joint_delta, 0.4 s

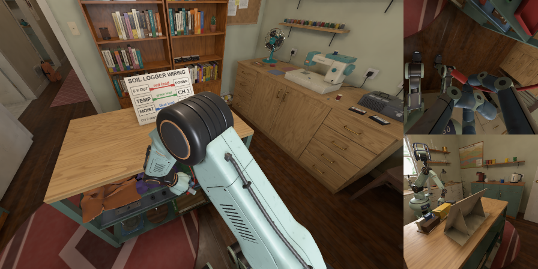R joints -19 32 111 -42 51 152, 390 24 743, -7 -51 -86, -13 -85 52, 13, tips 0 28 101, 8 -1 141, -8 -2 141. Torso joints 155. Base. Camera 54 168 1413, 65 -38 -66, -51 -86 0

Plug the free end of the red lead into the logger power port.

R571426513654475421504t500500501i482498489m519499488 B500500500
